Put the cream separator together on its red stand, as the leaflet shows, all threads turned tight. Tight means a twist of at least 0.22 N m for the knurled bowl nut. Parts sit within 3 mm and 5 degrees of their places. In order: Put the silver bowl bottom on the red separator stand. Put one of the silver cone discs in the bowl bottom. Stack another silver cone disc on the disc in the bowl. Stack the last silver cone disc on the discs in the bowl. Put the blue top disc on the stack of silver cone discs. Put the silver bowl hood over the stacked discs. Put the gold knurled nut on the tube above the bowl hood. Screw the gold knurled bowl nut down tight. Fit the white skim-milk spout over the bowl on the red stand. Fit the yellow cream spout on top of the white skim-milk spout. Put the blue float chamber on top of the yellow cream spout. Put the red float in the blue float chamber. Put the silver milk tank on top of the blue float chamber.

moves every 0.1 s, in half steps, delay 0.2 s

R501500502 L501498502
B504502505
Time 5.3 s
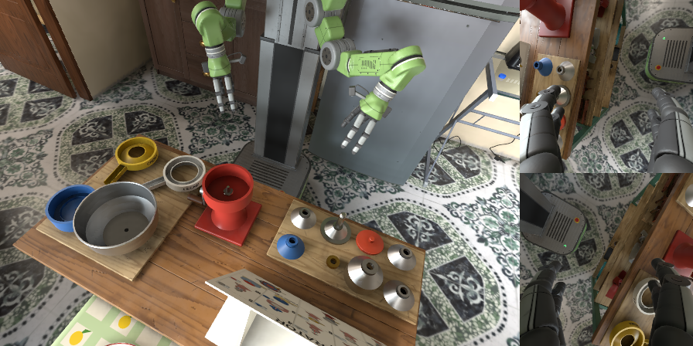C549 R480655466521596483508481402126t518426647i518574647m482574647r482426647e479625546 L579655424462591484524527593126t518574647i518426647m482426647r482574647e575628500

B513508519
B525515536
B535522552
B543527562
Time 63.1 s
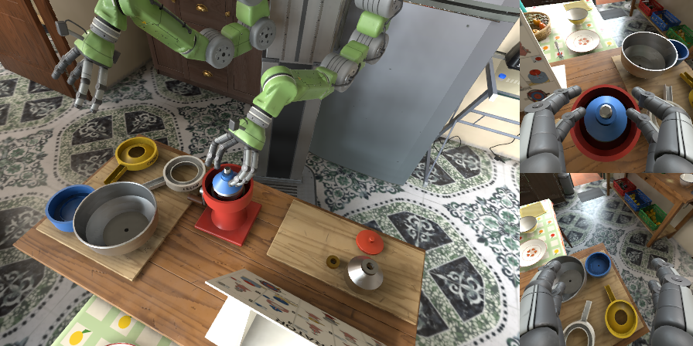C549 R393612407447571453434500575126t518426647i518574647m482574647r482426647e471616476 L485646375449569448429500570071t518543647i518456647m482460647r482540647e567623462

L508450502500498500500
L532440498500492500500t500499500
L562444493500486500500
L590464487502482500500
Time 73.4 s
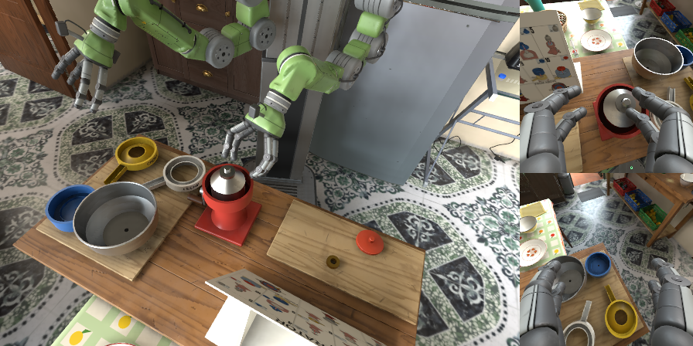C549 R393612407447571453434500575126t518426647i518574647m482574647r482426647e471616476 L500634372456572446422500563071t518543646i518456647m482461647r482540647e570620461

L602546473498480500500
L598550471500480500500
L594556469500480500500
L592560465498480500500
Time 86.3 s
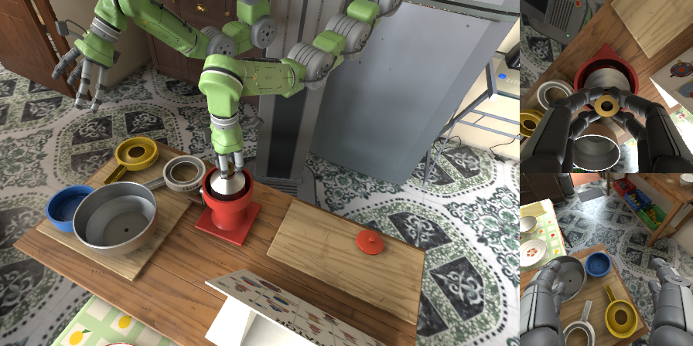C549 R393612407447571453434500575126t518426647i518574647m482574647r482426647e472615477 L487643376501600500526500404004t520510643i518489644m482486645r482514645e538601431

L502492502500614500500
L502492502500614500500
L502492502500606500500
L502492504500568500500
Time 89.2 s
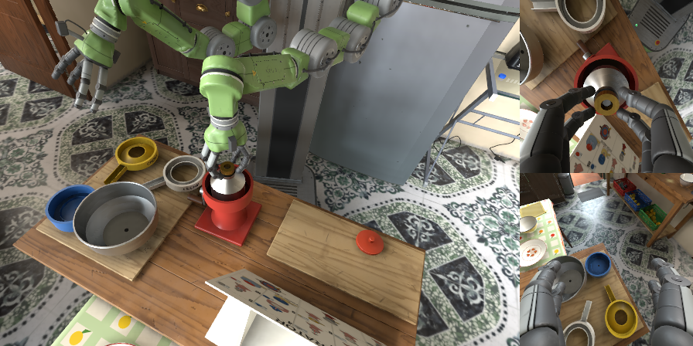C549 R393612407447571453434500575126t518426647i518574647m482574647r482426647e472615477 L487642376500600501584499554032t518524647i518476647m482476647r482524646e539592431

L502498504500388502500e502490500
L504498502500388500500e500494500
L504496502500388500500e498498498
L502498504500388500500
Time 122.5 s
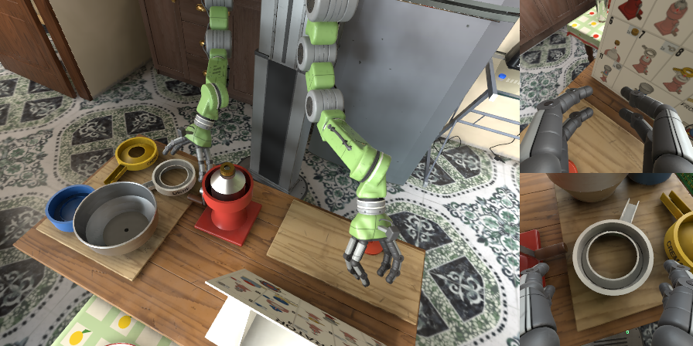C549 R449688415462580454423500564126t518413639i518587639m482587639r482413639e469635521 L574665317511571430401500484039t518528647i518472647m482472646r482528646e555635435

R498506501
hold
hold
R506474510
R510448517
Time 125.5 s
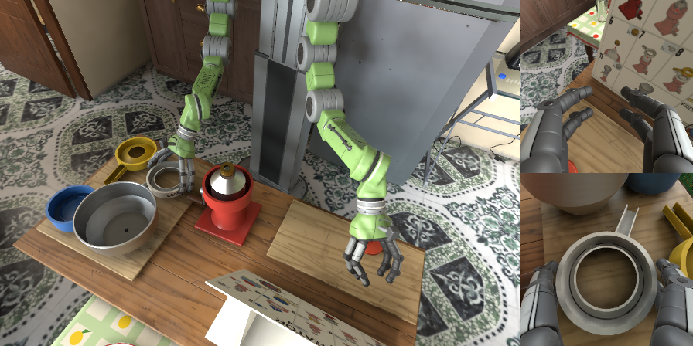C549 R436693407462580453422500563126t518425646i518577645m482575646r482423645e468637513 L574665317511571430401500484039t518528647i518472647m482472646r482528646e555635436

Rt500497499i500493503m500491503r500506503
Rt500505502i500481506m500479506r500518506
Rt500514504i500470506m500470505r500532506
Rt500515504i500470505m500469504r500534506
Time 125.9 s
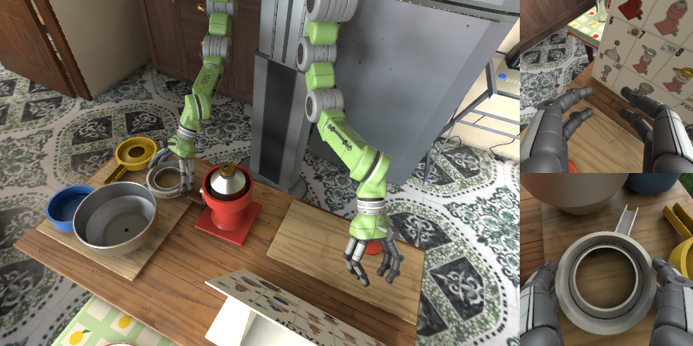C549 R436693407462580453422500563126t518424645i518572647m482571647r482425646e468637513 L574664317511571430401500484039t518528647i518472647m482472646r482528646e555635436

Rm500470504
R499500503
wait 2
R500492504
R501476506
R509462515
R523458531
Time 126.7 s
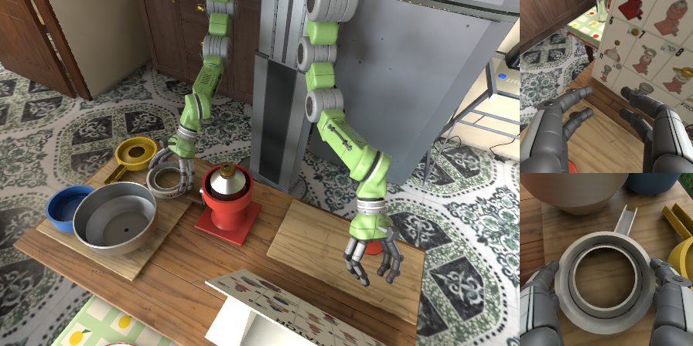C549 R436692407462580453422500563126t519426645i518570647m482569647r482427646e468637513 L574665317511571430401500484039t518528647i518472647m482472646r482528646e555635436

R537446539i500472505m500472505
R548426541
R548416534500496500500
R543418521500486500500
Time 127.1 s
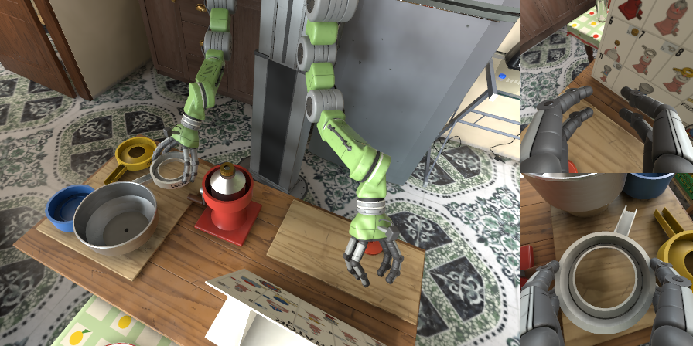C549 R441683412462579453422500563126t519426646i518570647m482569647r482427646e469634519 L574665317511571430401500484039t518528647i518472647m482472646r482528646e555635436

R533428508500474500500
R525436504500466500500
R522442501500462500500e501498506 Le500498500
R521444499500460500500e502500499
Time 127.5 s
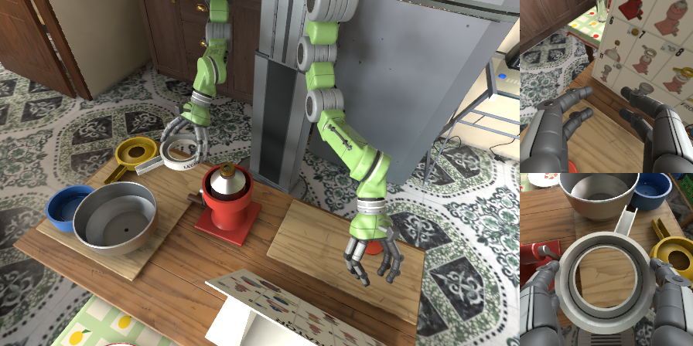C549 R450667416467579449416500555126t519426646i518570647m482569647r482427646e469630525 L574664317511571430401500484039t518528647i518472647m482472646r482528646e555635435

R521444497500460500500e502500492
R522442494500462500500e500502481 Le500500500
R521444492500462500500e500498477
R520444490500462500500e499490470
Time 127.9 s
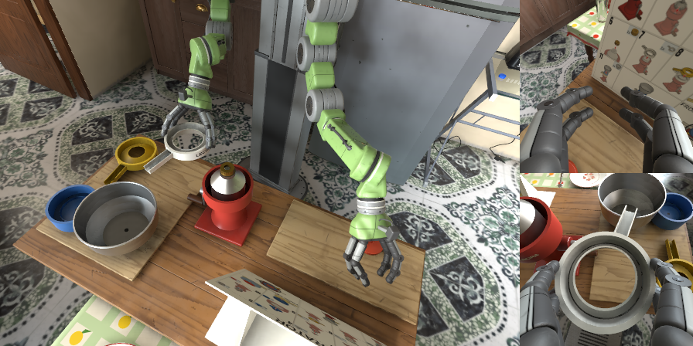C549 R455655416483579442404500528126t519426646i518570647m482569647r482427646e469629526 L574664317511571430401500484039t518528647i518472647m482472646r482528646e555635436

R519446489500460500500e495496461 Le500496500
R521446488500460500500e494496455
R520446486502462499500e489494446 Le499506498
R520446483502462499500e488486444
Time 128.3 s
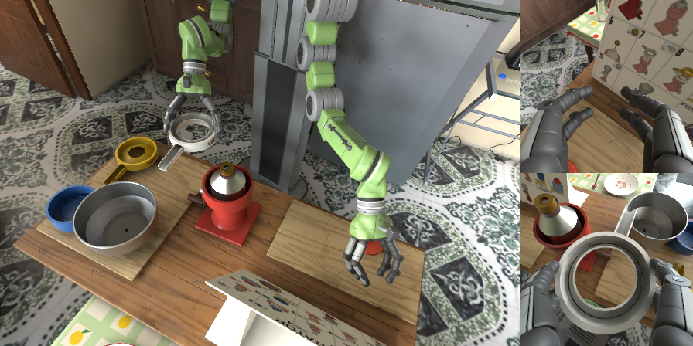C549 R460643413500579439400499500126t519426646i518570647m482569647r482427646e469629520 L574665317511571430401500484039t518528647i518472647m482472646r482528646e555634436

R519448482499462498500e485486439 Le500498500
R520448479499462498500e485478439
R521452476500462500500e482478434 Le499506498
R522450475500460500500e483468436
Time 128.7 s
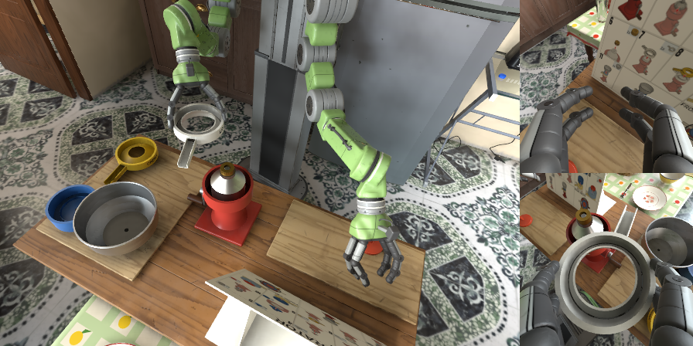C549 R465634410515580441403500475126t519426646i518570647m482569647r482427646e466626508 L574664317511571430401500484039t518528647i518472647m482472646r482528646e555634436

R523454472500460500500e483464436
R523454468499462498500 Le499502498
R524462467499462498500
R525462464500462500500
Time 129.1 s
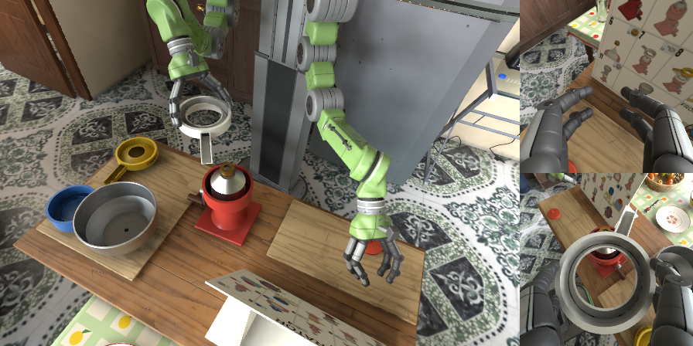C549 R470622403533580449416499445126t519426646i518570647m482569647r482427646e463620494 L574664317511571430401500484039t518528647i518472647m482472646r482528646e555634436

R527468459500462500500
R528482453499462498500
R528496453497462499500
R526510454497462499500
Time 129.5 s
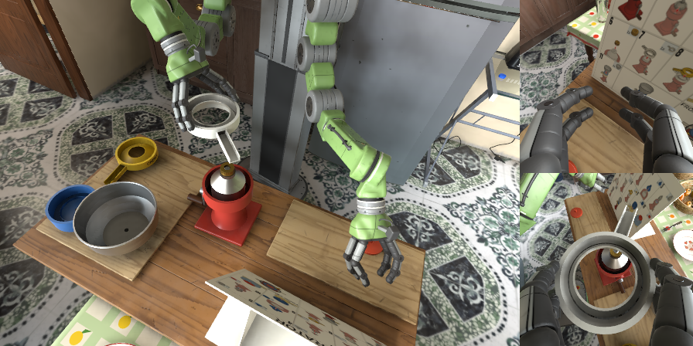C549 R476615395546580461436500424126t519426646i518570647m482569647r482427646e460610481 L574664317511571430401500484039t518528647i518472647m482472646r482528646e555635436

R523524456498462501500
R519536461500462500500
R516544465499462498500
R513550471497462499500
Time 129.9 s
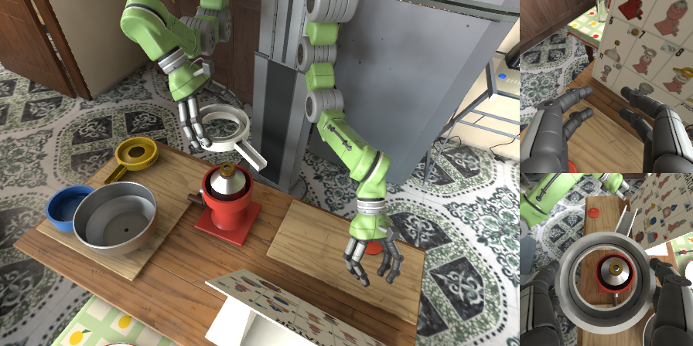C549 R482617385555580476460500408126t519426646i518570647m482569647r482427646e459603467 L574665317511571430401500484039t518528647i518472647m482472646r482528646e555635436

R512550477497464499500
R508546482498468501500
R505532488498478501500
R502516496498490501500
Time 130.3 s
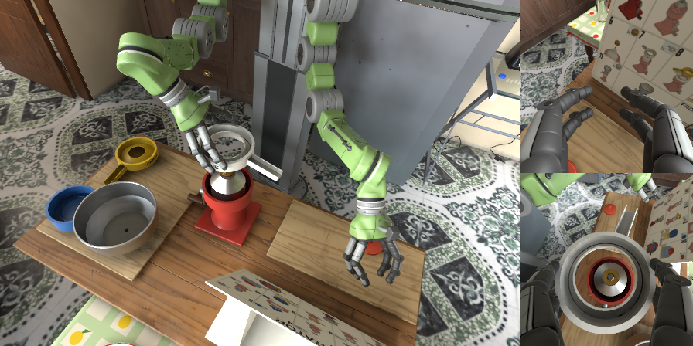C549 R486627378561579493488500401126t519426646i518570647m482569647r482427646e459599456 L574665317511571430401500484039t518528647i518472647m482472646r482528646e555635436

hold
hold
hold
hold
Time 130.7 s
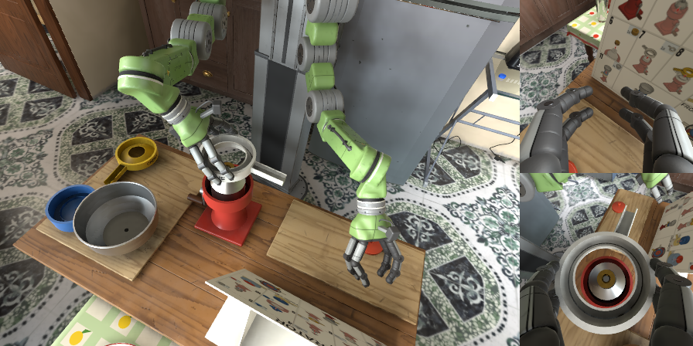C549 R486631376561580499499500400126t519426646i518570647m482569647r482427646e459598452 L574665317511571430401500484039t518528647i518472647m482472646r482528646e555635436

R497520502501500497500t499513504i501473505m501471505
R496542500500498496500
R497554502
R498556504i501473505m501471505r501534507
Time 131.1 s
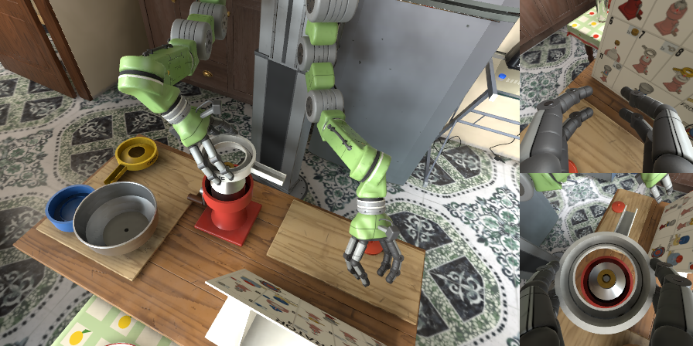C549 R486632376561580499498500400126t519426646i518570647m482569647r482427646e459598452 L574664317511571430401500484039t518528647i518472647m482472646r482528646e555635436

R499560505499500498500
R499558505
R498546504i501472505m501470505r501535506
R499532503
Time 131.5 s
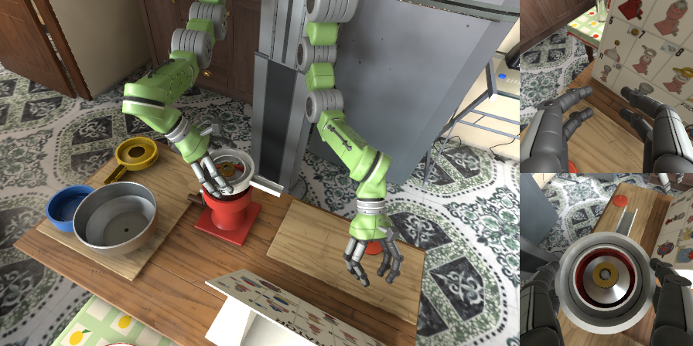C549 R486645376562578500499500400126t518426646i518570647m482569647r482427646e458605452 L574665317511571430401500484039t518528647i518472647m482472646r482528646e555635436

R499514503
hold
hold
hold
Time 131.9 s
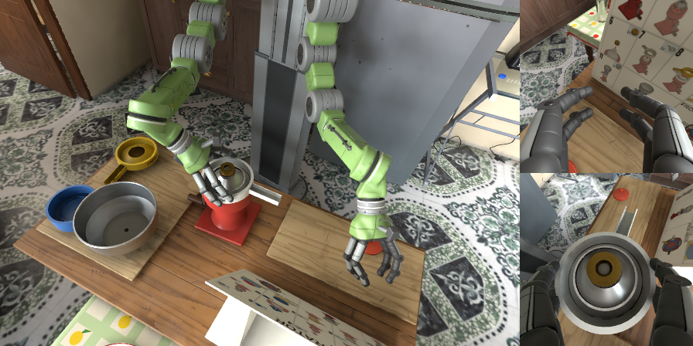C549 R486653376563578499499500400126t518426646i518570647m482569647r482427646e458608453 L574665317511571430401500484039t518528647i518472647m482472646r482528646e555635436

hold
R500500504t500507502i500486504m500485504r500517505
Rt500501500i500500501m500500501r500500501
Rt500499500i500501500m500501500r500499500
Rt500498500i500501500m500501500r500499500
Rt500498500i500501500m500501500r500499500
Rt500497499i500502499m500501500r500499499
Rt500493496i500508495m500508496r500493496
Rt500489493i500513492m500513492r500488492
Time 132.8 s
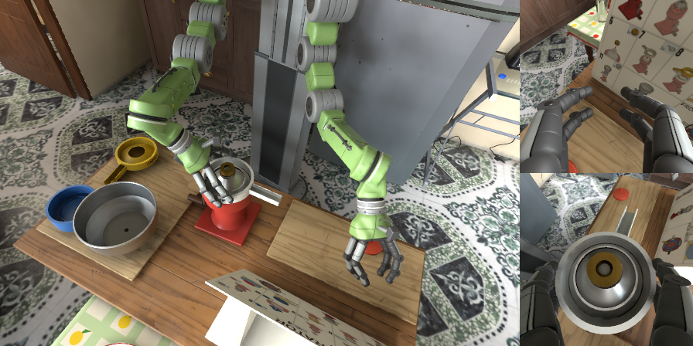C549 R486653376562578499499500400126t519423645i518574647m482574646r482423645e458609453 L574665317511571430401500484039t518528647i518472647m482472646r482528646e555635436

Rt500492494r500491494
Rt500496497
hold
hold
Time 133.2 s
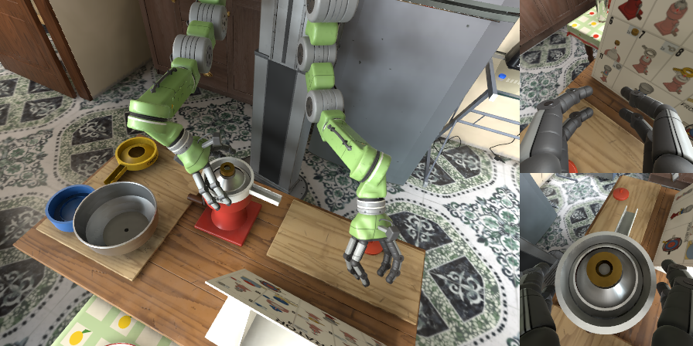C549 R486653376563578499499500400126t519413639i518585640m482585640r482414639e458609453 L574665317511571430401500484039t518528647i518472647m482472646r482528646e555635436

hold
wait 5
R493486504
R484464505
R475452505500508500500
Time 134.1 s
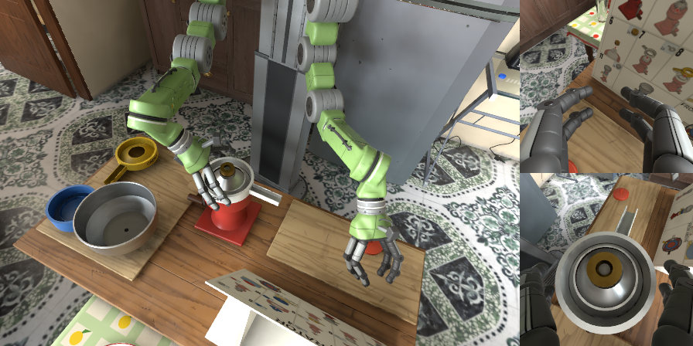C549 R486653376563578499499500400126t519413638i518587639m482587639r482413638e458609453 L574665317511571430401500484039t518528647i518472647m482472646r482528646e555635436

R470458513500520500500
R467474522500530500500
R460488531500536500500e491544554
R460498535500538500500e494550560
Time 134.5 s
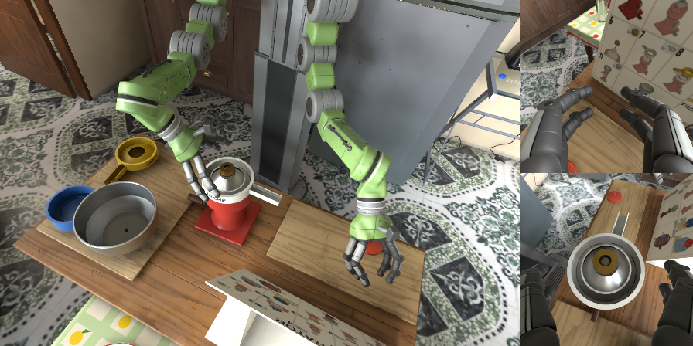C549 R480645377562578493489500401126t519413638i518587639m482587639r482413638e456607455 L574665317511571430401500484039t518528647i518472647m482472646r482528646e555635436

R460506538500538500500e496548560
R461512537500538500500e499544561
R460516535500538500500e501542560
R463516536500538500500e503542556 Le501498497
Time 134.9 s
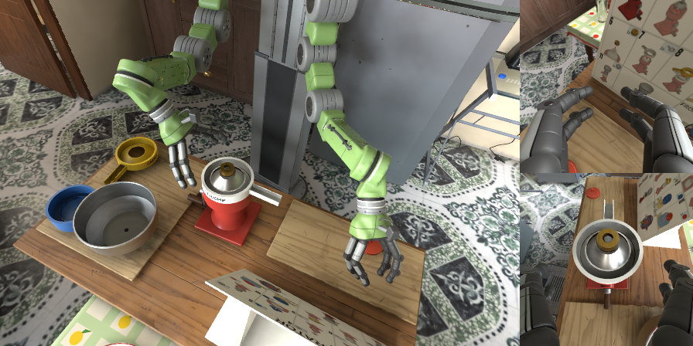C549 R472645383557578476462499408126t519413638i518587639m482587638r482413638e455617468 L574664317511571430401500484039t518528647i518472647m482472646r482528646e555635436

R463516536502538499500
R463518536502538499500
R463518536500538500500
R466518537500538500500
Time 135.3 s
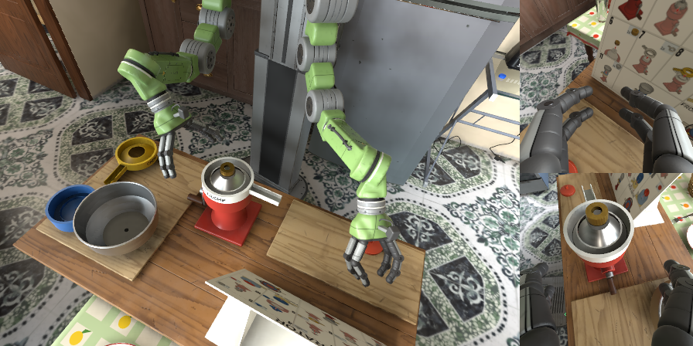C549 R463649390548578461437500422126t519413638i518587639m482587638r482413638e456626482 L574664317511571430401500484039t518528647i518472647m482472646r482528646e555635436

R465520535501538502500
R465520535501538502500
R465520535500538500500
R465520535500538500500
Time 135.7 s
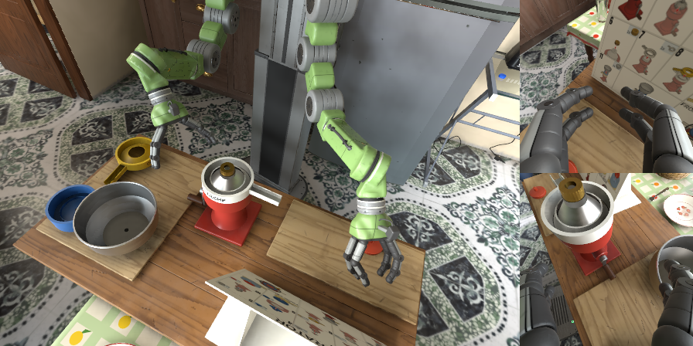C549 R455653396535579449418500443126t519413638i518587639m482587638r482413638e458633494 L574664317511571430401500484039t518528647i518472647m482472646r482528646e555635436

R465520535500538500500
R467520534500538500500
R467520534501538502500
R467520534501540502500
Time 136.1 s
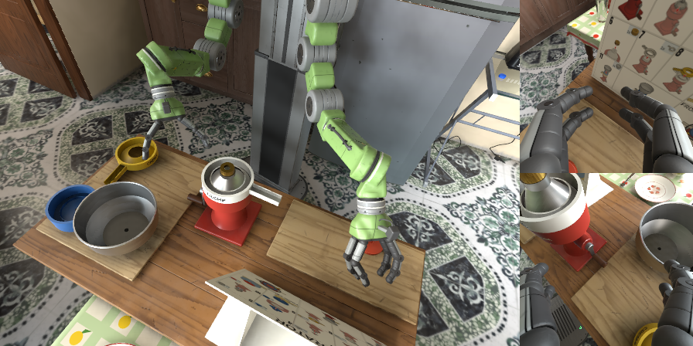C549 R447657403519579441405500469126t519413638i518587639m482587638r482413638e462637505 L574664317511571430401500484039t518528647i518472647m482472646r482528646e555635436

R467522534500540500500
R467522534500538500500
R464520533500538500500
R464518533501540502500
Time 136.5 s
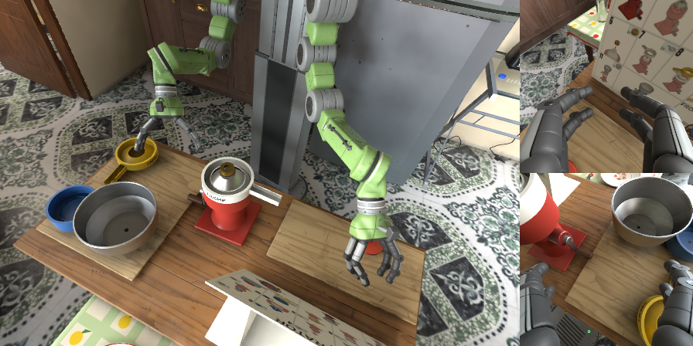C549 R440662410502579439400500497126t519413638i518587639m482587638r482413638e466640514 L574665317511571430401500484039t518528647i518472647m482472646r482528646e555635436

R466520532501540502500
R466520532500538500500e509512523 Le500498500
R466520532500538500500
R464520533500540500500
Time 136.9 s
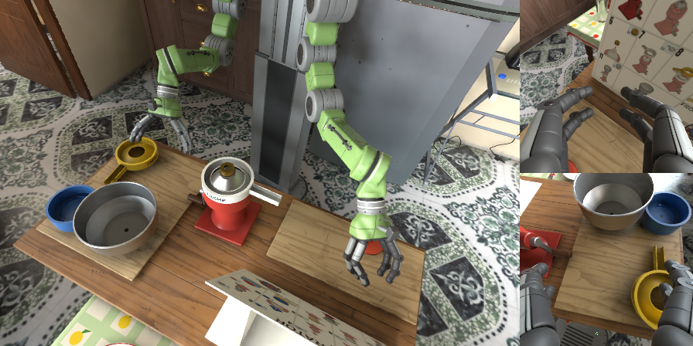C549 R432666416484579441403500526126t519413638i518587639m482587638r482413638e469641521 L574664317511571430401500484039t518528647i518472647m482472646r482528646e555635436

R466520532500540500500
R466518532501538502500
R466518532501538502500
R463520531500540500500
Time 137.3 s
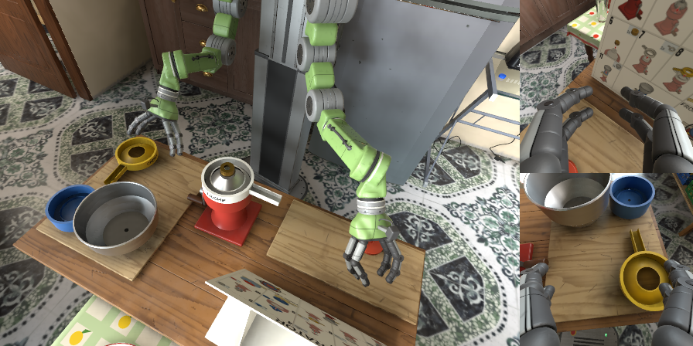C549 R424671423468579448415500552126t519413638i518587639m482587638r482413638e470642525 L574664317511571430401500484039t518528647i518472647m482472646r482528646e555635436

R463520531500540500500
R465518530500538500500
R465518530500538500500
R465518530501538502500
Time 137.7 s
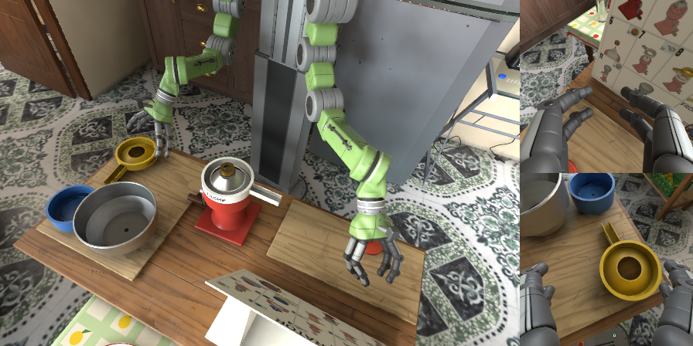C549 R416675430455580459433500574126t519413638i518587639m482587638r482413638e470643526 L574664317511571430401500484039t518528647i518472647m482472646r482528646e555635436

R468516528501534502500
R477510520500524500500
R488504512500512500500
hold
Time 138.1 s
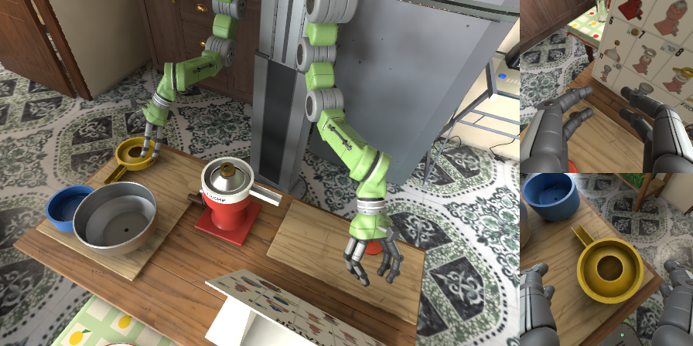C549 R408679436446580472454500589126t519413638i518587639m482587638r482413638e470643524 L574664317511571430401500484039t518528647i518472647m482472646r482528646e555635436

R501498502
hold
hold
R493518497
